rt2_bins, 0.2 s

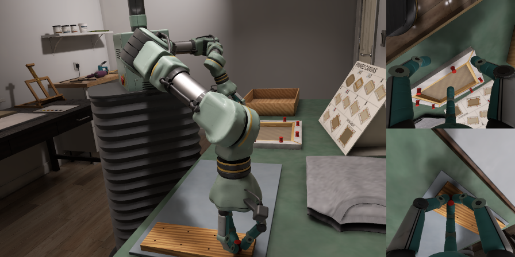R 16 -805 46, 0 0 -100, -87 50 0, 7, tips 0 -11 146, 10 6 146, -10 6 145. L 402 -35 84, 33 -8 -94, 60 78 15, 87, tips 0 52 147, 45 -26 146, -44 -25 147. Base. Camera -206 -1274 441, 29 91 -29, 94 -33 -8

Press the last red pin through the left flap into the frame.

0 137 143 148 128 128 128 255 128 128 128 128 128 128 128 128 128 128 128 128 128 128 128 98 128 128 128 128 128 128 128 128 128 128 128 128
